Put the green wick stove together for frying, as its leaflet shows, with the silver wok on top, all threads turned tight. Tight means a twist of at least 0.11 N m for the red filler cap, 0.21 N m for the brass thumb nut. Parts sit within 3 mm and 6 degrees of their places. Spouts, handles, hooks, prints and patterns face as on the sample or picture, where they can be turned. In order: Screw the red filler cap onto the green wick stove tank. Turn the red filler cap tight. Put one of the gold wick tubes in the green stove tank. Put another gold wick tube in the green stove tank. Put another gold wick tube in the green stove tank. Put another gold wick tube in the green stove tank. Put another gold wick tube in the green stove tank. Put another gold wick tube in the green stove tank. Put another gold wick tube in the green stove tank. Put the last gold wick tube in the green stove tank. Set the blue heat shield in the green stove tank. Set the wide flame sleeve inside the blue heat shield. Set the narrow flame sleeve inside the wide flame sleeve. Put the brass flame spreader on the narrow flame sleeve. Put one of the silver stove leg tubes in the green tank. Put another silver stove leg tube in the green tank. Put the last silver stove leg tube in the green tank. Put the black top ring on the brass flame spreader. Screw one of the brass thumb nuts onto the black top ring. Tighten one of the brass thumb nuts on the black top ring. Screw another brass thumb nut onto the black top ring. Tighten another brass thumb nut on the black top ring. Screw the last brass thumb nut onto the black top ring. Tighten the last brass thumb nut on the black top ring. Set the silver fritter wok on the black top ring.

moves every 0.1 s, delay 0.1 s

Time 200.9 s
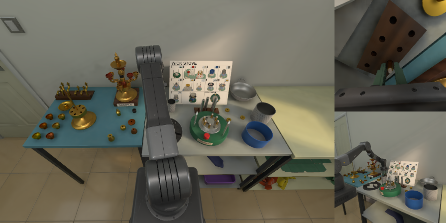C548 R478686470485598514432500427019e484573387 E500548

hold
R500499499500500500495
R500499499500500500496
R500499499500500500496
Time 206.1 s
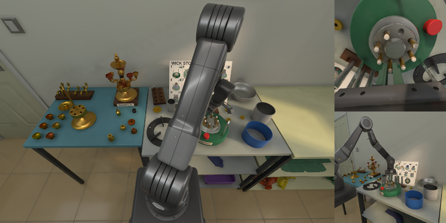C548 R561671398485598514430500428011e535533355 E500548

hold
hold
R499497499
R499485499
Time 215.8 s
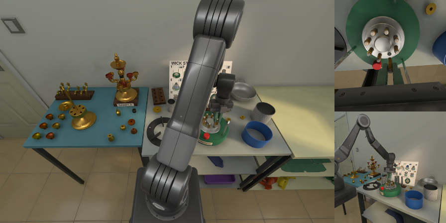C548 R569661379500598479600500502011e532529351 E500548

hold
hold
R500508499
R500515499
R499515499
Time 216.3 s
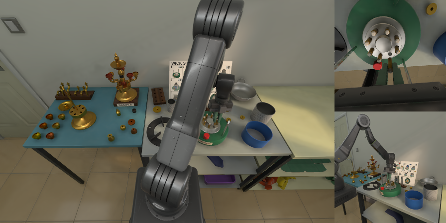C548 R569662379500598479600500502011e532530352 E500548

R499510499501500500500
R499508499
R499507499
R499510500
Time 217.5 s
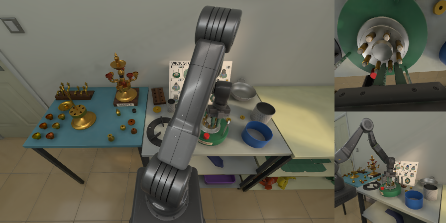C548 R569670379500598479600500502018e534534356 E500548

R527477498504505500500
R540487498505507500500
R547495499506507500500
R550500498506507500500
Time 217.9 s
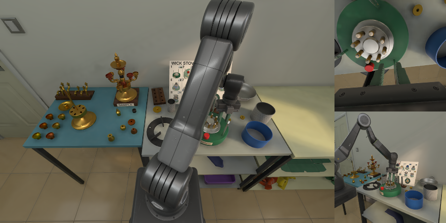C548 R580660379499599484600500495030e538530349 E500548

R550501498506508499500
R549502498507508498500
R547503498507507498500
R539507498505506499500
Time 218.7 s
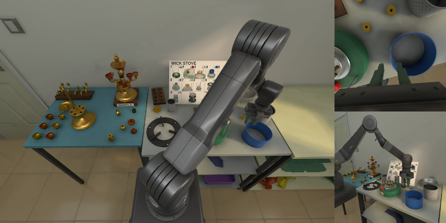C548 R616665378499600500597501477030e559540345 E500548

hold
hold
R499510499
R499521500
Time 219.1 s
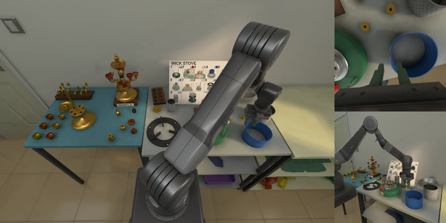C548 R616667378500600500597500477030e560541346 E500548

R499528500
R499527500
R499522499
R499514499
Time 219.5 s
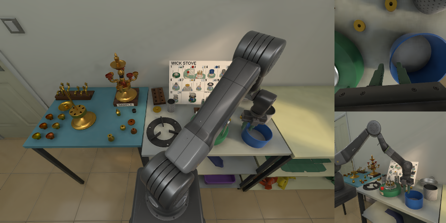C548 R616679378500600500597500477030e563548349 E500548

R499506499
hold
hold
R499498499500500500470
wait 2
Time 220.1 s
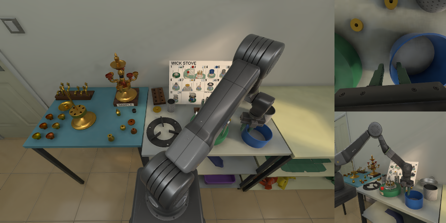C548 R616682378500600500597500477030e565550351 E500548

hold
hold
hold
R499498499
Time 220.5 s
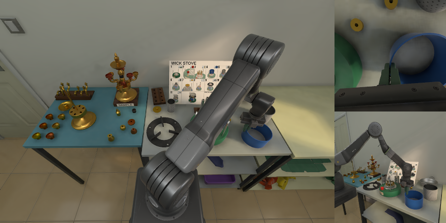C548 R616681378500600500597500477001e565550351 E500548

R497489500
R494479501500501500500
R491470503500502499500
R489467504
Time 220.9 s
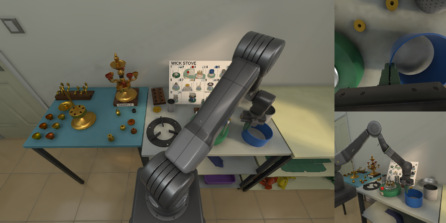C548 R615677378499600500597501477001e563547349 E500548

R491474503501501500500
R494484501500501500500
R497492501
hold
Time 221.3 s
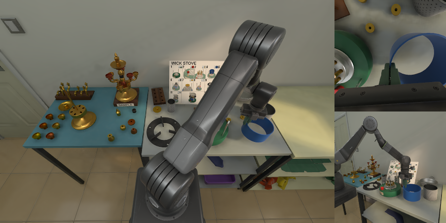C548 R611667380500600500597500475001e558540347 E500548

R499498499
hold
hold
hold
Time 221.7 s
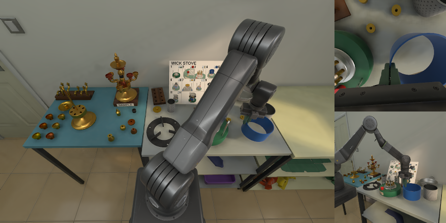C548 R611666380500600500597500475001e557540347 E500548

R493492503500502499500
R487483507500505499500
R479473512500507499500
R473466515500509499500
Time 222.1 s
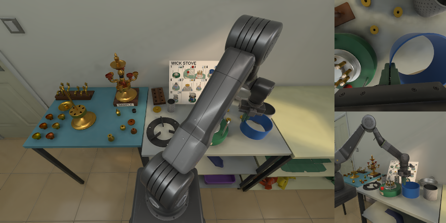C548 R607662382500600500595500470001e554538347 E500548

R469462517500510500500
R469461518500510500500
R468462518500510500500
R467463517500510500500
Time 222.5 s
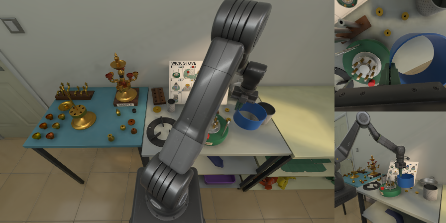C548 R594646390500600500590500456001e542528344 E500548

R464467515500509500500
R460471514500508499500
R455478511500507499500
R452484509501506500500
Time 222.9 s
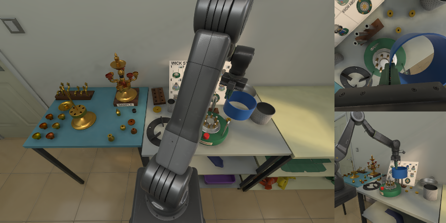C548 R578632397501600500583499444001e530521340 E500548

R450492507501505500500
R452501504500505500500
R462516502500506500500
R476527500500507500500
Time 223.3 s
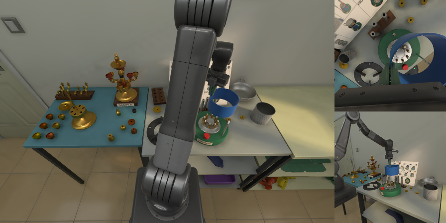C548 R558631401501600500577500437001e519517337 E500548

R488532499500506500500
R495530499500504500500
R499522498500502500500
R500514498
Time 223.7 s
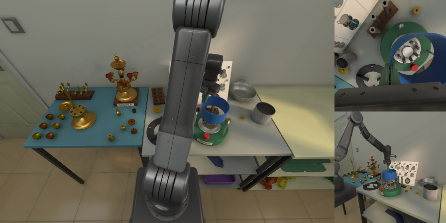C548 R553645401500600500572500431001e518520344 E500548

hold
R499501499
hold
hold
R500509499
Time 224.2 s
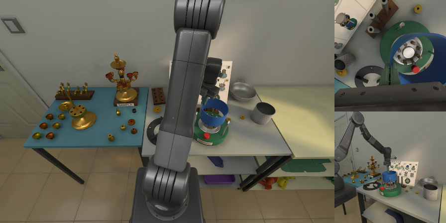C548 R553648401500600500572500431001e519522346 E500548

R500520499499500500500
R499524499
R499522499
R499516498
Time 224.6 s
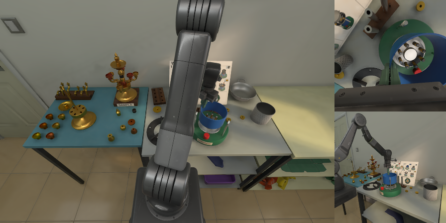C548 R553655401500600500572500431001e521525351 E500548

R500509499
R500507499
R500507499
R499509499
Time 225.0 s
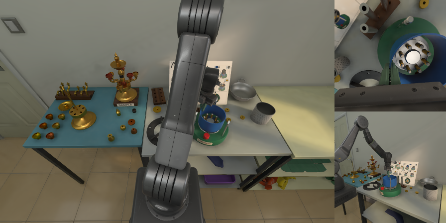C548 R553661400500600500572500431001e522528354 E500548

R499511499
R499511499
R500509499
R500505498
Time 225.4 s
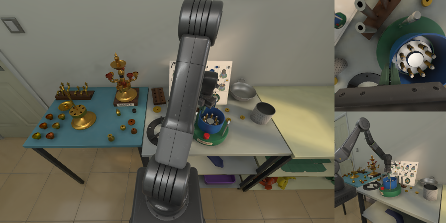C548 R553666401500600500572500431001e523531357 E500548

hold
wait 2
R499500499500500500515
hold
hold
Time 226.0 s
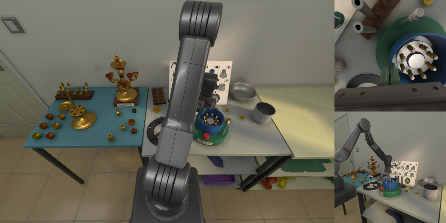C548 R553668400500600500572500431001e523532358 E500548

hold
hold
hold
R500492500
R500480500
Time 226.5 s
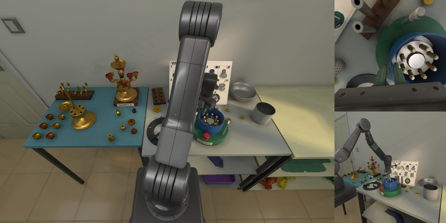C548 R553668400500600500572500431016e523532358 E500548

R508473498500500500514
R522474495
R537481494500499500500
R548490493500498500500
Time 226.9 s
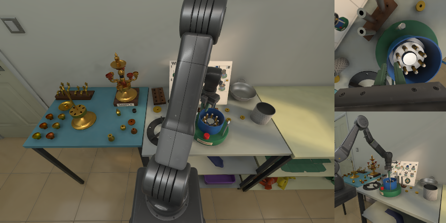C548 R558658400500600500572500431016e524527353 E500548

R553497492500497500500
R553499491
R553499492500498499500
R553499494500498499500
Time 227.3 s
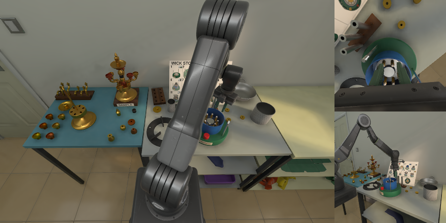C548 R579656397499600500574500433030e536530350 E500548

R553499499500497499500
R552499506
R551499513500498499500
R549498519500497500500
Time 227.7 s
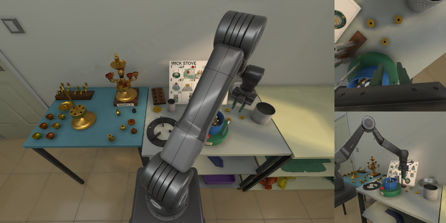C548 R603656397500600500577500436030e549538351 E500548

R547498524
R545499527501498499500
R544499528501498499500
R545499528501498499500
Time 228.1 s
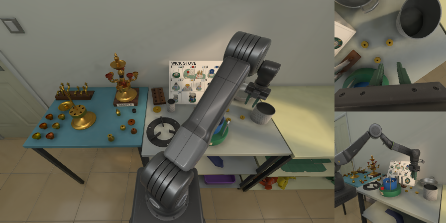C548 R624656407499600499579500439030e560553357 E500548

R542502526501498499500
R534506522501498499500
R522508515
R510510506
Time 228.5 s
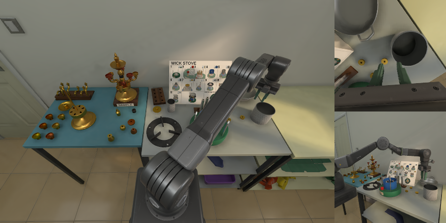C548 R642657418500600500581500441030e570577363 E500548

R502507501
R499502499500500500500
R499499499
hold
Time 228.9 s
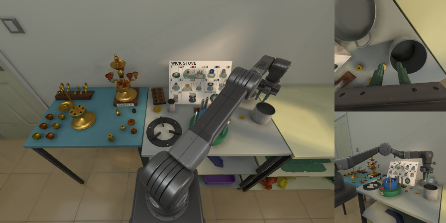C548 R645661420500600500581500441030e572585365 E500548

R499499499
R499505499
R499515499
R499523500
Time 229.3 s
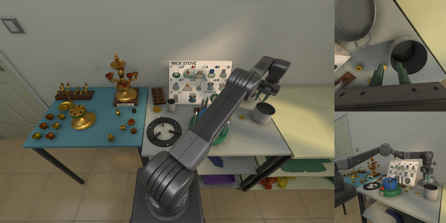C548 R645663420500600500581500441030e572586365 E500548

R498528500
R498525500
R499518499
R499509499
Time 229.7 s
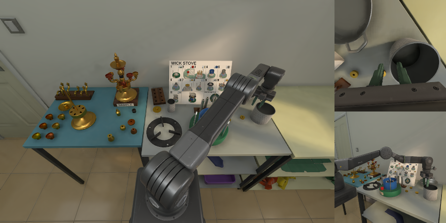C548 R645674420500600500581500441030e573592366 E500548

hold
hold
R499499499500500500470
hold
